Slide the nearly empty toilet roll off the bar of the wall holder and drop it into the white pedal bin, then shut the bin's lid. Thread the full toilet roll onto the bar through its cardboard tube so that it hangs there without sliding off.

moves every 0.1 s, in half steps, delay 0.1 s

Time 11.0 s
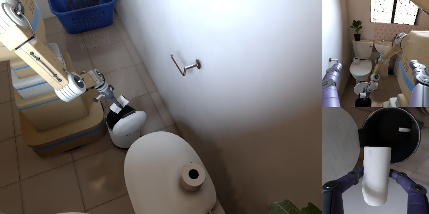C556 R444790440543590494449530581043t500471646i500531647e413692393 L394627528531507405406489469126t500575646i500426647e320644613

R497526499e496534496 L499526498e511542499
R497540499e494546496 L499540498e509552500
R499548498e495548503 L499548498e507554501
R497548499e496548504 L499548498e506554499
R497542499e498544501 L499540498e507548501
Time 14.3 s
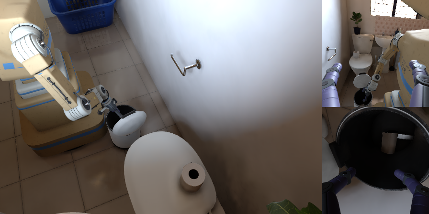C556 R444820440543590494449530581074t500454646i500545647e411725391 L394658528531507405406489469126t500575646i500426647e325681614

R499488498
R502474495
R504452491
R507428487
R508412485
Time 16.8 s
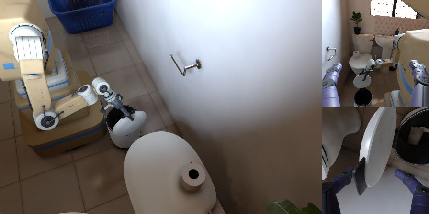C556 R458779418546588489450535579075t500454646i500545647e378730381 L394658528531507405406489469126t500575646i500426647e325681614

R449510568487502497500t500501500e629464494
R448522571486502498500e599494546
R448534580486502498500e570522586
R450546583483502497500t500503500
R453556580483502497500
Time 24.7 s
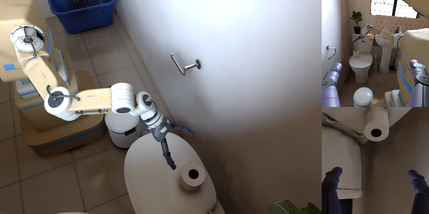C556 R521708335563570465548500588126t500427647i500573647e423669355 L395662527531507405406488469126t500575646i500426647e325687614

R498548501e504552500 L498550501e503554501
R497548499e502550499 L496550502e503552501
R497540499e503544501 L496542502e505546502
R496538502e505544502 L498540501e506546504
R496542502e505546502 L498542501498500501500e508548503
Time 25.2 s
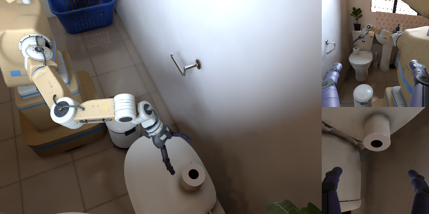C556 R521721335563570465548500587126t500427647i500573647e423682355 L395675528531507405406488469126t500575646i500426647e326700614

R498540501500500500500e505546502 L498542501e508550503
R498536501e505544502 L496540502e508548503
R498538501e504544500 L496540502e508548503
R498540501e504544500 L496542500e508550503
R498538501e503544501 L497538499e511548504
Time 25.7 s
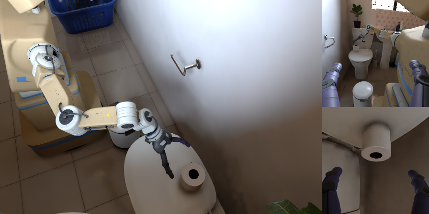C556 R521734335562570465549501587126t500427647i500573647e424694354 L395687528531507405406487469126t500575646i500426647e327714615

R496538500e502542499 L498540501e508548503
R496536500e502540499 L499542503e508548503
R498530501e503540501 L502542504499500503500e511548504
R498522501e505540502 L504536504e516546505
R498510501501500497500e503526501 L504522503499500503500e513530503
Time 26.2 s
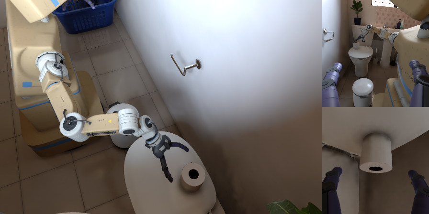C556 R521744335562570465549501587126t500427647i500573647e424704354 L395699528531507405406486469126t500575646i500426647e329726616

hold
R496494500
hold
hold
hold
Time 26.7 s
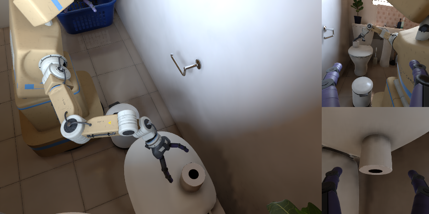C556 R521744335563569465549500587126t500427647i500573647e424705354 L396701528531507405406485469126t500575646i500426647e330727617

R509510496t500504499i500495500
R521524489
R536538482t500504500i500495500
R543548478t500503500i500499500
R545550478t500503501i500494501
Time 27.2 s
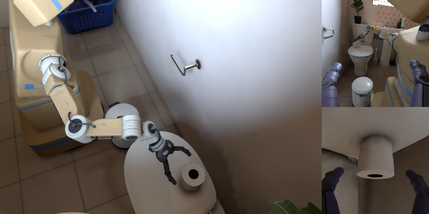C556 R527751332563570465548500587119t500431646i500567647e429710357 L396701528531507405406485469126t500575646i500426647e330727617

R546546479t500502500i500499500
R535536485t500501501i500495501
R524524490t500500499i500501499
R511510495t500502501i500496501
Rt500500499i500502499
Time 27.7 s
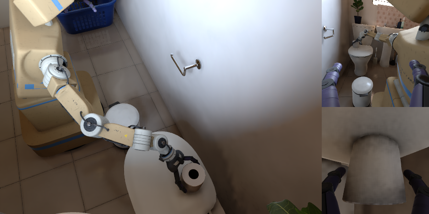C556 R536762328563570466548500588113t500434646i500564647e438715365 L396701528531507405406485469126t500575646i500426647e330727617

hold
hold
Rt500505500i500496500
Rt500506500i500495500
Ri500495500
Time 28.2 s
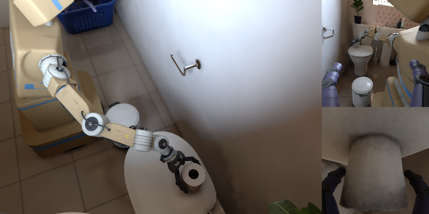C556 R536762328563569465549500587107t500438646i500562647e438716364 L396701528531507405406485469126t500575646i500426647e330727617

Rt500503500i500495500
Ri500495500
Rt500497500i500495500
Rt500496500i500495500
Ri500495500
Ri500495500
Ri500495500
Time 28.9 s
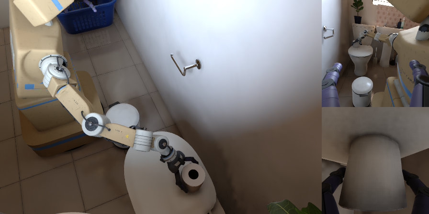C556 R536762328563569465549500587099t500437646i500553646e438716364 L396701528531507405406485469126t500575646i500426647e330727617

Ri500495500
Rt500505500i500498500
Rt500509501i500493501
Rt500513501i500488500
R496486504i500484500
R494470510t500511501i500483500
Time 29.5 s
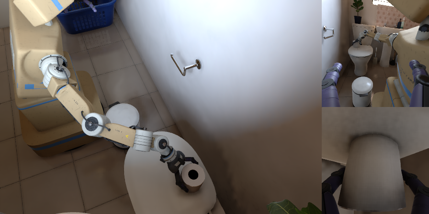C556 R536762328563569465549500587093t500441646i500551647e437715364 L396701528531507405406485469126t500575646i500426647e330727617

R490454521503498501500i500482500
R483448538507496501500i500483499
R477448556513494498500i500484499
R471458571520492499500
R467466581525488501500
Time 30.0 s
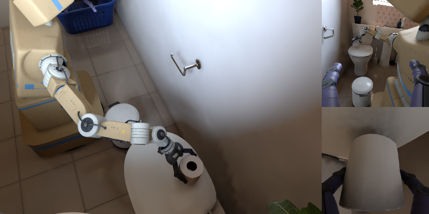C556 R533751338564571472546494589089t500442646i500548647e434712360 L396701528531507405406485469126t500575646i500426647e330727617

R464472590529486499500
R462474593530486498500
R461474596531486500500
R461472596533486499500
R463474595533486499500
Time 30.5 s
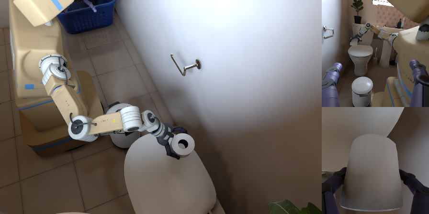C556 R524745361567574496536472589088t500443646i500547647e428709356 L396701528531507405406485469126t500575646i500426647e330727617

R462474598533484499500
R463474595531484500500e463450485
R460474598533484499500e462452486
R458474599533484499500e470472490
R460474598533484499500e479486493
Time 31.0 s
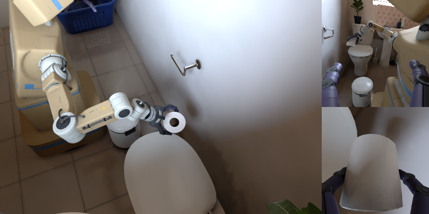C556 R514738390566569528524445580087t500443646i500546647e416696351 L396701528531507405406485469126t500575646i500426647e330727617

R463474597531484500500
R463474595531484500500
R463476595533484499500
R463474597532486497500
R464472598532486497500
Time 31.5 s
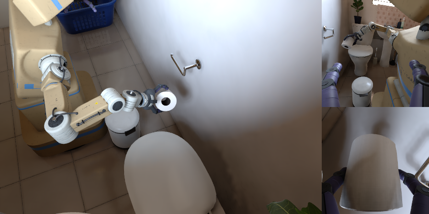C556 R504732416561557555514424563087t500443646i500546647e413695350 L396701528531507405406485469126t500575646i500426647e330727617

R463474597532484497500
R463474595532484497500
R462474598533484499500
R465476596530486498500
R465476596530486498500
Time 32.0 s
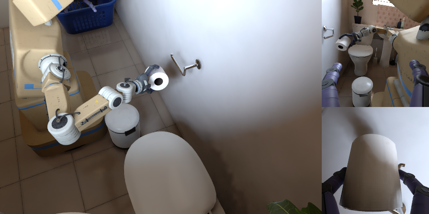C556 R496726440554539575507410542087t500443646i500546647e415698350 L396701528531507405406485469126t500575646i500426647e329727617

R466476593530486498500
R476476590530486498500
R493478584528488497500
R513480574524490499500
R532482564520490499500
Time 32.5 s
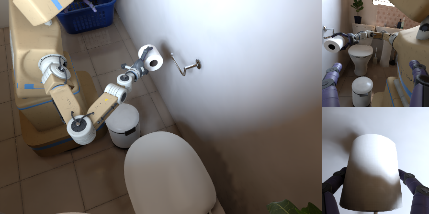C556 R489720466545515588501401517087t500443646i500546647e428711356 L396701528531507405406485469126t500575646i500426647e329727617

R551482553517492498500
R564484542515494499500
R560488530511496499500
R545492518506498499500
R525494510
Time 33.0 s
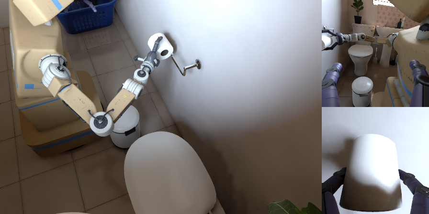C556 R504716481538501593500400501087t500443646i500546647e443725373 L396701528531507405406485469126t500575646i500426647e329727617

R508496503
hold
R499496498
hold
R504496494
R509492482
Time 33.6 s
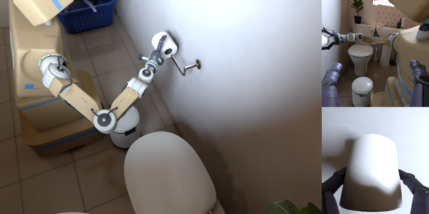C556 R506716481538501593500400500087t500443646i500546647e444725374 L396701528531507405406485469126t500575646i500426647e329727617

R512490471e497488490
R516492465e496484488
R518496460
R518496455
R520498450
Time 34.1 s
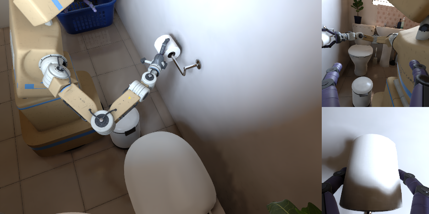C556 R511715472538501593500400501087t500443646i500546647e441722370 L396701528531507405406485469126t500575646i500426647e329727617

R524496445
R524496441
R524498441
R526496440
R525496443
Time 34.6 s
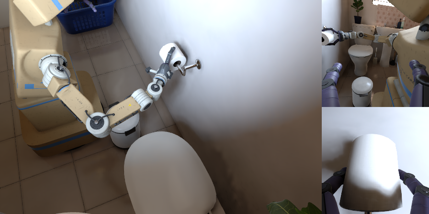C556 R518715457538501593500400501087t500443646i500546647e439719366 L396701528531507405406485469126t500575646i500426647e329727617

R519500453
R513508464
R506516481
R501520493
R500514500
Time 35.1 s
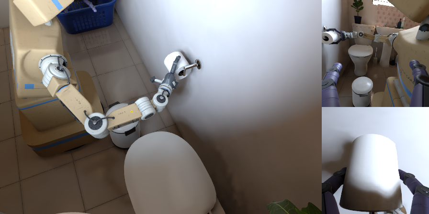C556 R522718447538501593500400501087t500443646i500546647e438719366 L396701528531507405406485469126t500575646i500426647e329727617

R498506501
R498504501500500500500i500488500
hold
hold
R497500499t500502500i500493500
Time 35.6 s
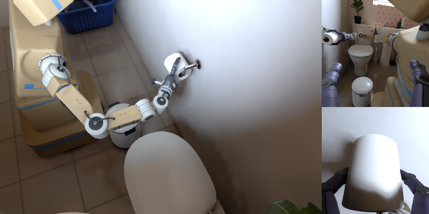C556 R522720447538500593500400500086t500446647i500549647e438720366 L396701528531507405406485469126t500575646i500426647e330727617

Rt500499500i500499500
R497500499t500497500i500502500
R496498497t500495500i500503500
Rt500490500i500511500
R496496496t500484500i500522499
R488496486t500490499i500519499
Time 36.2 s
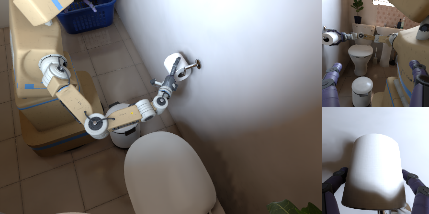C556 R522720447538500593500400500102t500438647i500557647e438720365 L396701528531507405406485469126t500575646i500426647e330727617

R478496471t500493499i500510499
R464498451i500501500
R451498437t500499500
R438498430t500501500
R432496431
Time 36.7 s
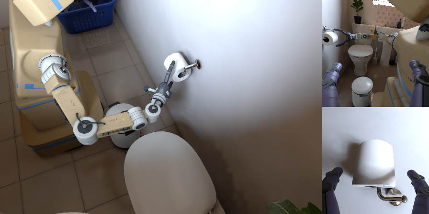C556 R512720433538500592500400500125t500429646i500571646e426712355 L396701528531507405406485469126t500575646i500426647e329727617

R431496438
R439496446e466444486
R454498458
R470496472
R487498487
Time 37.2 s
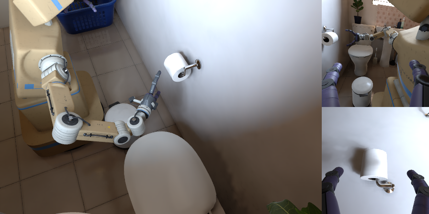C556 R498720420538500593500400500124t500430646i500570647e416696351 L396701528531507405406485469126t500575646i500426647e330727617

hold
hold
hold
hold
hold
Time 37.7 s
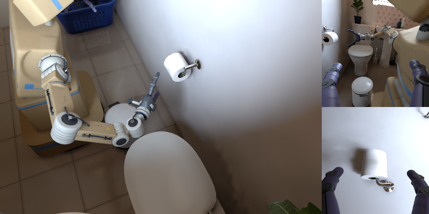C556 R498720419538500593500400500124t500430646i500570647e416697351 L396701528531507405406485469126t500575646i500426647e330727617

hold
hold
hold
hold
hold
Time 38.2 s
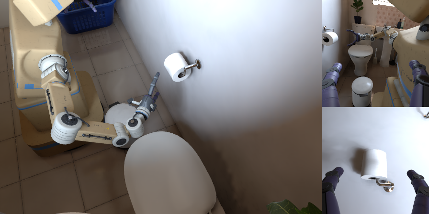C556 R498720419538500593500400500124t500430646i500570647e416697351 L396701528531507405406485469126t500575646i500426647e330727617

done
